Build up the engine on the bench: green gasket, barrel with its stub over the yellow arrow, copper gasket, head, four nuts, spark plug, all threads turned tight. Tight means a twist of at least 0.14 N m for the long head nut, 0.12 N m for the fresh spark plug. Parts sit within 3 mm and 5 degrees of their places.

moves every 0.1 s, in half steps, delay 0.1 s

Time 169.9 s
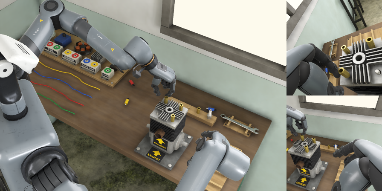C546 R546732424451582529552500586071t516487622i529605624m506544575r487540566e497732334 L523748500500600500400500505009t517473624i525439624m506457575r487460566e419693545

R496498494 L480498475i500496501
R496496498 L471498482
R498498502 L467500489i500505499e480492506
L474500498i499509498e482490503
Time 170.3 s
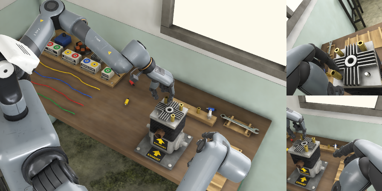C546 R546732423451582530552500586071t516487622i529605624m506544575r487540566e497732334 L519748495500600500400500505016t517473624i526425627m506457575r487460566e419693545

L485500509i499512498
L500500520i499510498
R498500504 L514502527i499507499
L526502530i500502499
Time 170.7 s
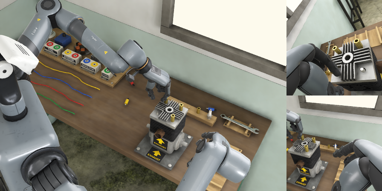C546 R545732423451582530552500586071t516487622i529605624m506544575r487540566e497732334 L517748496500600500400500506008t517473624i525440623m506457575r487460566e416692546

R502502502 L536504523i500495501
L533506509i501490503
L517506491i501486504
L498502480i501489503
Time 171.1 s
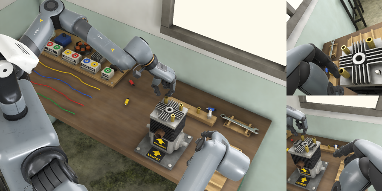C546 R545732424451582529552500586071t516487622i529605624m506544575r487540566e497732334 L523748500500600500400500505008t517473624i525439624m506457575r487460566e419693545

R500498496 L480498475i501493501
L471498484i500497501
L467500493i500502500
R498500502 L476502500i499507499
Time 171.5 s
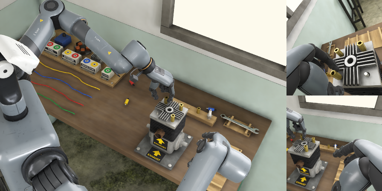C546 R546732423451582530552500586071t516487622i529605624m506544575r487540566e497732334 L519748495500600500400500505016t517473624i526424626m506457575r487460566e419693545

L487502507i499511498
L499500518i499511498
R498498504 L512500529i499509498
L525500532
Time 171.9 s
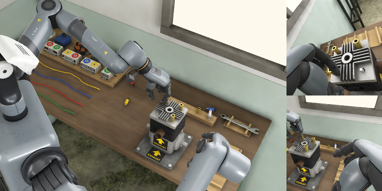C546 R545732423451582530552500586071t516487622i529605624m506544575r487540566e497732334 L517748495500600500400500507010t517473624i525435624m506457575r487460566e416693546

L537502531e517496493
L533508515i501492503
R506504500 L522508494i501487504
L500504478i501488503
